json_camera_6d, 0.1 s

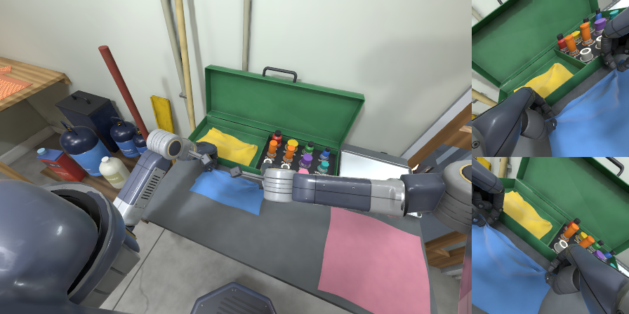R 86 98 651, -11 61 78, 24 -75 62, 0, tips 16 47 121, 16 62 124, 6 45 64, -10 42 58, -22 41 52. L -87 38 700, 11 68 72, -51 66 -55, 0, tips 14 -40 123, 16 -55 124, 6 -45 65, -10 -42 58, -22 -41 52. Base. Head 22 50. Camera 588, 0 -64 -77
{"right": {"position": [0.086, 0.098, 0.651], "rotation": [-0.964, -0.259, 0.069, 0.244, -0.746, 0.619], "gripper": 0.000, "thumb": [0.016, 0.047, 0.121], "index": [0.016, 0.062, 0.124], "middle": [0.006, 0.045, 0.064], "ring": [-0.010, 0.042, 0.058], "little": [-0.022, 0.041, 0.052]}, "left": {"position": [-0.087, 0.038, 0.700], "rotation": [0.857, 0.307, -0.415, -0.505, 0.663, -0.552], "gripper": 0.000, "thumb": [0.014, -0.040, 0.123], "index": [0.016, -0.055, 0.124], "middle": [0.006, -0.045, 0.065], "ring": [-0.010, -0.042, 0.058], "little": [-0.022, -0.041, 0.052]}, "base": [0.000, 0.000, 0.000], "head": [0.385, 0.872]}

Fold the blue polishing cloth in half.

{"right": {"position": [0.086, 0.098, 0.651], "rotation": [-0.964, -0.259, 0.069, 0.244, -0.746, 0.619], "gripper": 0.016, "thumb": [0.015, 0.024, 0.124], "index": [0.015, 0.069, 0.125], "middle": [0.006, 0.044, 0.070], "ring": [-0.010, 0.041, 0.063], "little": [-0.021, 0.039, 0.059]}, "left": {"position": [-0.087, 0.038, 0.700], "rotation": [0.857, 0.307, -0.415, -0.505, 0.663, -0.552], "gripper": 0.016, "thumb": [0.015, -0.024, 0.125], "index": [0.015, -0.069, 0.126], "middle": [0.006, -0.044, 0.073], "ring": [-0.010, -0.040, 0.066], "little": [-0.021, -0.040, 0.057]}, "base": [0.000, 0.000, 0.000], "head": [0.385, 0.872]}
